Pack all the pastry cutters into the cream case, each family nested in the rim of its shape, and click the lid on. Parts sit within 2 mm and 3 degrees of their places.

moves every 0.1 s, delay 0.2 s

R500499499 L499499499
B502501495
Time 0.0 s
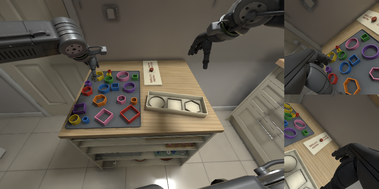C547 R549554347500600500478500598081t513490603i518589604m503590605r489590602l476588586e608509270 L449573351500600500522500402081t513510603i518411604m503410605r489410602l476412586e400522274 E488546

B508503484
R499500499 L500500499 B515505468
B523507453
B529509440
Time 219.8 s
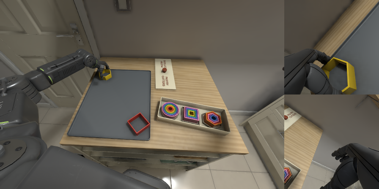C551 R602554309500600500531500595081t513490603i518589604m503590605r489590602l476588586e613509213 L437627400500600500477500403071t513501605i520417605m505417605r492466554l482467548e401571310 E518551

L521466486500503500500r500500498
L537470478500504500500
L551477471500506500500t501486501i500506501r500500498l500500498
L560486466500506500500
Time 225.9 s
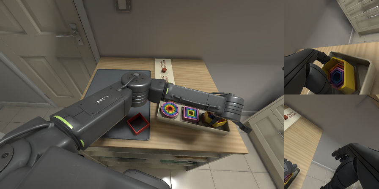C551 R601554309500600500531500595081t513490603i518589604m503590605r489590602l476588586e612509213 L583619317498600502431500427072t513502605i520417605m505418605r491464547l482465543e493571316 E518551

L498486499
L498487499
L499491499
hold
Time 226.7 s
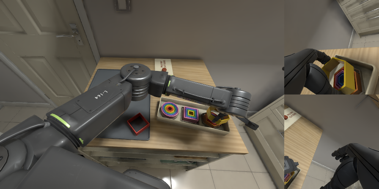C551 R601555309500600500531500595081t513490603i518589604m503590605r489590602l476588586e612509213 L583614316498600502431500427072t513502605i520417605m505418605r491464547l482465543e493566317 E518551

hold
hold
hold
L498499499
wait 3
L496498509501500500500
L493497520502500499500
L490497535503500499500
L487499545504500498500
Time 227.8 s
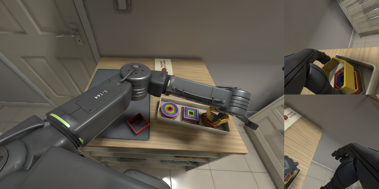C551 R601555309500600500531500595081t513490603i518589604m503590605r489590602l476588586e612509213 L582614318498600502431500427072t513502605i520417605m505418605r491464547l482465543e492566318 E518551

L484502554505500498500
L483504559505500498500e479500511
L483506559505500498500e481501509
L484508555505500498500e485502507
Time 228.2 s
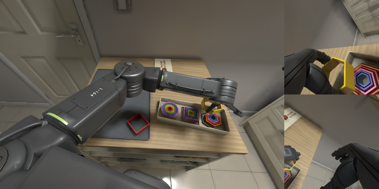C551 R601555309500600500531500595081t513490603i518589604m503590605r489590602l476588586e612509213 L579614333500600506431505428072t513502605i520417605m505418605r491464547l482465543e485566322 E518551

L486510544504500498500e489504505
L490513532503500498500
L493516519
L496521508
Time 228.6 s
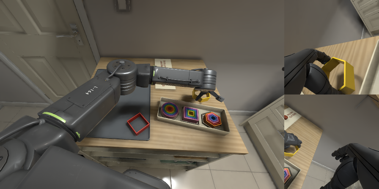C551 R601555309500600500531500595081t513490603i518589604m503590605r489590602l476588586e613510213 L574617350502599511431509428072t513502605i520417605m505418605r491464547l482465543e481567324 E518551

L498523502501500500500
L499524499
L499520499
L499516499
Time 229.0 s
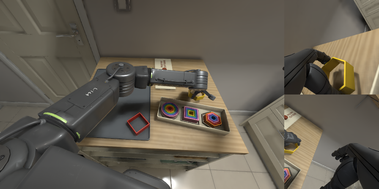C551 R601554309500600500531500595081t513490603i518589604m503590605r489590602l476588586e613509213 L573624354502599512431510428072t513502605i520417605m505418605r491464547l482465543e481570323 E518551

L499510499
L498506499
L498503499
hold
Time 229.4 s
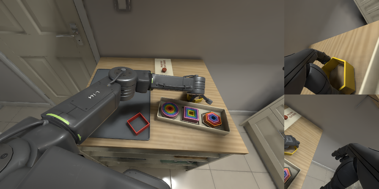C551 R601554309500600500531500595081t513490603i518589604m503590605r489590602l476588586e613509213 L573629354502599512431511428072t513502605i520417605m505418605r491464547l482465543e482573322 E518551

hold
Lt500493501i500504501m500503500
Lt500501500i500501500m500501500
Li500499500m500499500
Lt500501500i500498500m500498500
Lt500501500i500498500m500498500
Lt500502500i500498500m500497500
Lt500506499i500496499m500495500r500502502l500501502
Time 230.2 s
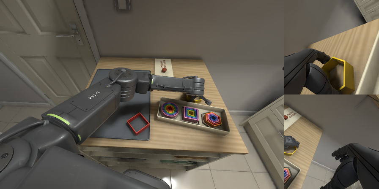C551 R601554309500600500531500595081t513490603i518589604m503590605r489590602l476588586e613509213 L573629354502599512431511428081t513507604i520412604m505414605r491464547l482465543e482573322 E518551

Lt500506498r500501502l501502503
Lt500504499r500502505l501502504
Lt500501500r500500504l500501502
Li500501500r500500502l500500502
Lr500500502
L499498500498500500500l501500501
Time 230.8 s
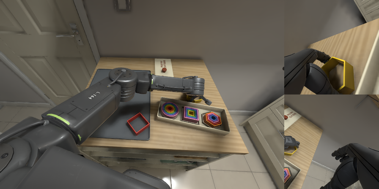C551 R601554309500600500531500595081t513490603i518589604m503590605r489590602l476588586e613509213 L573629354502599512431511428081t513511603i520410604m505410605r491466552l482467547e482573322 E518551

L499496501494501501500r500500502l500500501
L500494501491502502500l500500501
L500494501490502502500r500500501l500500501
L500494501492502502500l501500501
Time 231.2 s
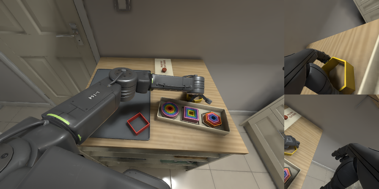C551 R601554309500600500531500595081t513490603i518589604m503590605r489590602l476588586e613509213 L573629354501600507431506428081t513511603i520411604m505410605r491466554l482467548e482573322 E518551

L499496500r500501501l501500501
L499497499498501500500
hold
hold
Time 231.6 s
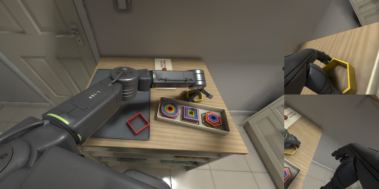C551 R601554309500600500531500595081t513490603i518589604m503590605r489590602l476588586e613509213 L573628354500600500429500429081t513511603i520411604m505410605r491466555l482467550e483572321 E518551

hold
Lt500495501i500510501m500506500
hold
Lt500495501i500509501m500506500
Li500502501m500506501
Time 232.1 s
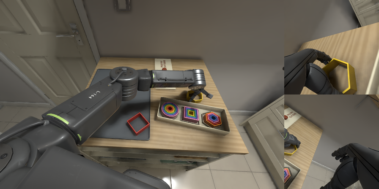C551 R601554309500600500531500595081t513490603i518589604m503590605r489590602l476588586e613509213 L573628354500600500429500429078t513507604i520419605m505415605r491467556l482467550e483572321 E518551

Lm500506501
Lm500505500
Lt500495501i500502500m500501500
Lt500489502i500505501m500503500r500499499l500500499
Lt500484502i500507501m500506500r500500497l500500498
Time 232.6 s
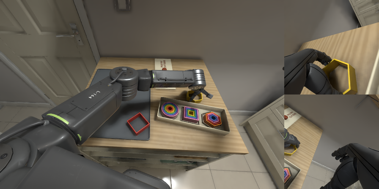C551 R601554309500600500531500595081t513490603i518589604m503590605r489590602l476588586e613509213 L573628354500600500429500429073t513505604i520420605m505420605r491466555l482467549e483572321 E518551

Lt500484502i499508501
L499494500r500500498l501500498
L499484500r500500498l501499498
L499472497r500500498
L500461491r500500498l500500498
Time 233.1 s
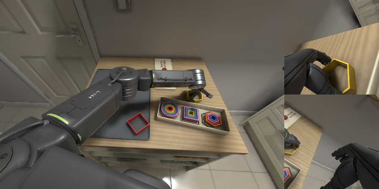C551 R601554309500600500531500595081t513490603i518589604m503590605r489590602l476588586e613509213 L573626354500600500429500429071t512503605i520420606m505420605r492466552l482467547e483571322 E518551

L504460477
L509468459r500500498l500500498
L513480444500499500500
L515488436
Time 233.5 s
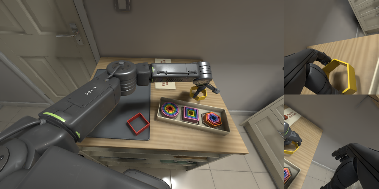C551 R601554309500600500531500595081t513490603i518589604m503590605r489590602l476588586e613509213 L575615348500600500429500429071t512503605i520420606m505420605r492467550l482467545e482566323 E518551

L515495435r500499498l500499499
L514500438
L511504446
L509508458
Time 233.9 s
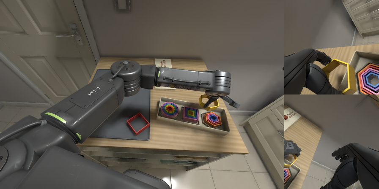C551 R601554309500600500531500595081t513490603i518589604m503590605r489590602l476588586e612509213 L580612328500600501430500429071t512503605i520420606m505420605r492466548l482466543e487566321 E518551

L505508472
L502506485
hold
hold
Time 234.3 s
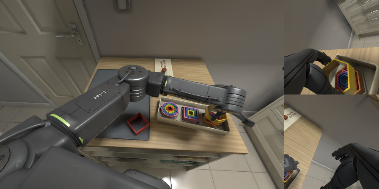C551 R601554309500600500531500595081t513490603i518589604m503590605r489590602l476588586e612509213 L583615317500600500430500429071t512503605i520420606m505420605r492466548l482465543e492568318 E518551

hold
L499501499500499499500
L499502499
L499504499500499499500
L499506500500499499500
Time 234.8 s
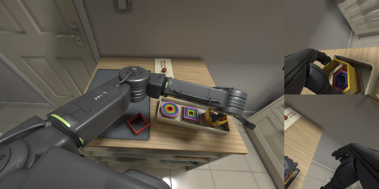C551 R601554309500600500531500595081t513490603i518589604m503590605r489590602l476588586e612509213 L583615316500600500430501428071t512503605i520420606m505420605r492466548l482465543e492569317 E518551

L499508500
L499511500
L499512499
L499513500
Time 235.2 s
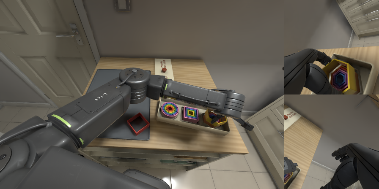C551 R601554309500600500531500595081t513490603i518589604m503590605r489590602l476588586e612509213 L583618317501600500431501428071t512503605i520420606m505420605r492466548l482465543e492570317 E518551

L499509502
L500505504
L500502505
L501500505
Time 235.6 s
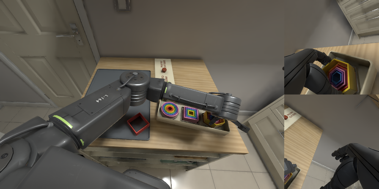C551 R601554309500600500531500595081t513490603i518589604m503590605r489590602l476588586e612509213 L583621317501600500431501428071t512503605i520420606m505420605r492466548l482465543e492572317 E518551

hold
L499499501
L498499497
L497499494e501497500
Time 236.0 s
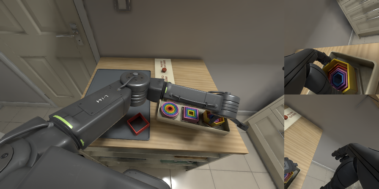C551 R601554309500600500531500595081t513490603i518589604m503590605r489590602l476588586e612509213 L584622319501600500431501428071t512503605i520420606m505420605r492466548l482465543e492572316 E518551

L497499494
hold
L498499499
L499499501
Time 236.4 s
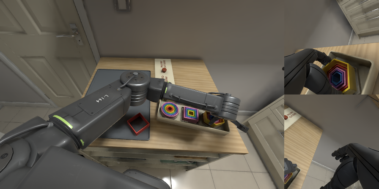C551 R601555309500600500531500595081t513490603i518589604m503590605r489590602l476588586e612509213 L583622317501600500431501428071t512503605i520420606m505420605r492466548l482465543e492572317 E518551

hold
hold
hold
L499500500
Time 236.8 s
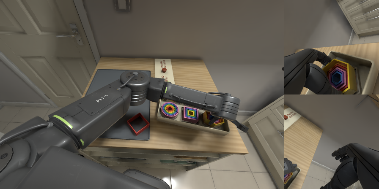C551 R601555309500600500531500595081t513490603i518589604m503590605r489590602l476588586e612509213 L583622318501600500431501428071t512503605i520420606m505420605r492466548l482465543e492572317 E518551

L499501500
L499504500
L499506499
L499508499
L499508499
L499506500
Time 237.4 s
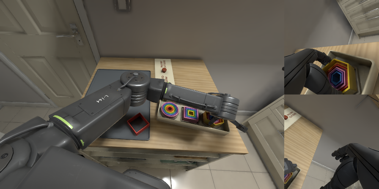C551 R601555309500600500531500595081t513490603i518589604m503590605r489590602l476588586e612509213 L583624318501600500431501428071t512503605i520420606m505420605r492466548l482465543e492573316 E518551

L499504500
hold
hold
hold
